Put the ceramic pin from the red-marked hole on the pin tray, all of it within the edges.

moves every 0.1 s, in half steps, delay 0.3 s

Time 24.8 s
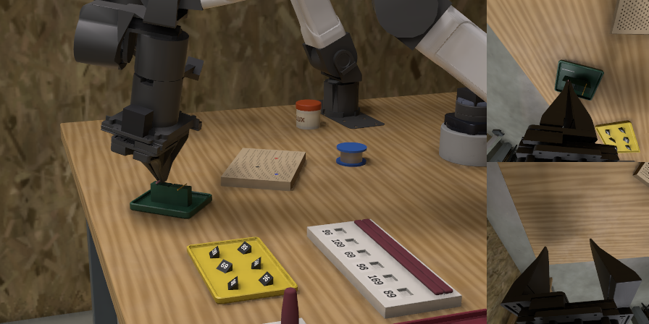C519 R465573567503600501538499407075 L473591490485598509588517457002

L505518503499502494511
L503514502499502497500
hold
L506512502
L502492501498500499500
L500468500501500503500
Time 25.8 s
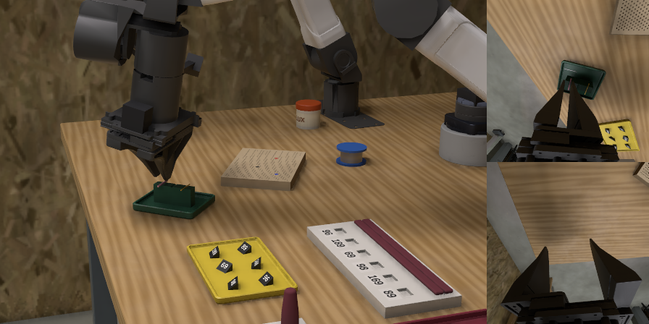C519 R465573567503600501538499407075 L473589490484598510588518457013

L514406493508500517500
L511430491505500513500
L512462493
hold
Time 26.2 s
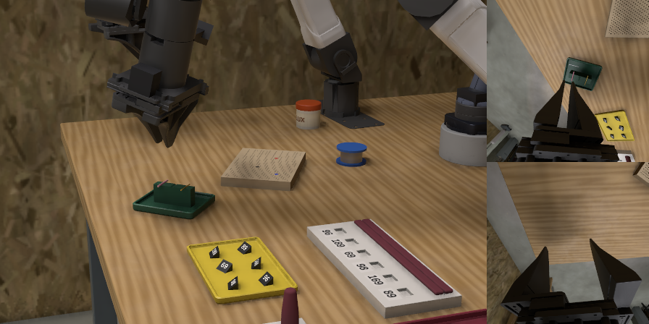C519 R465573567503600501538499407075 L474574490475596513586528458013

L504488498502502501500
hold
L504488498
hold
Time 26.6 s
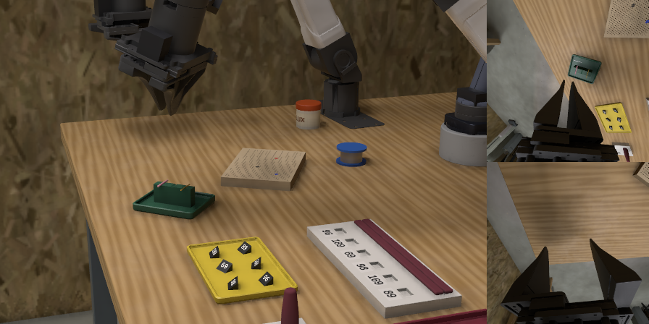C519 R465573567503600501538499407075 L475569489472595514585532458013

hold
hold
hold
hold
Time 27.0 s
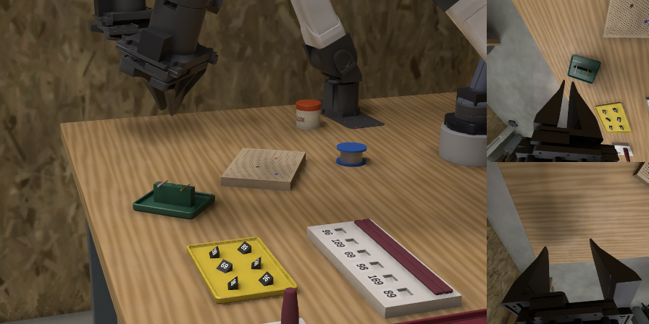C519 R465573567503600501538499407075 L475569490472595514585532458013

hold
hold
hold
hold
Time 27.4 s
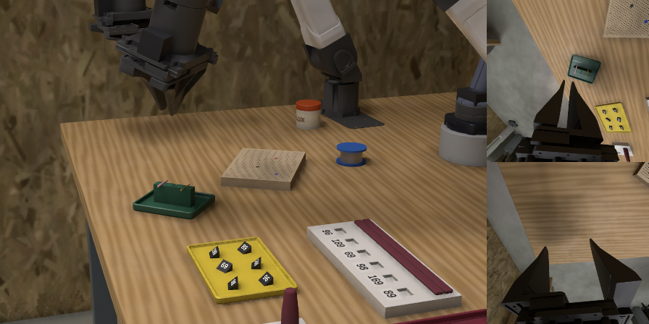C519 R465573567503600501538499407075 L475569490472595514585531458013

done
